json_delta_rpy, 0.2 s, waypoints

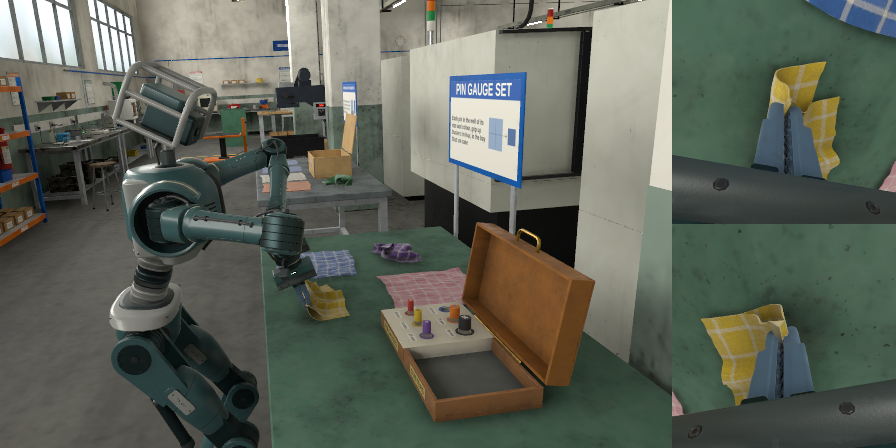R 368 -114 51, 30 1 -95, -95 -2 -30, 2. L 373 115 51, 31 1 -95, 95 0 31, 3. Base. Camera 276 -1463 634, 13 96 -26, 99 -15 -5

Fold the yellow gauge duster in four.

{"right": {"position": {"x": -13.8, "y": -1.1, "z": -10.2}, "rotation": {"roll": 0.1, "pitch": -2.8, "yaw": 0.0}, "grip": 0.00}, "left": {"position": {"x": -14.6, "y": -0.2, "z": -10.7}, "rotation": {"roll": 0.5, "pitch": -3.2, "yaw": 0.0}, "grip": 0.00}, "base": {"forward": 0.0, "left": -0.2, "turn_left": 0.0}}
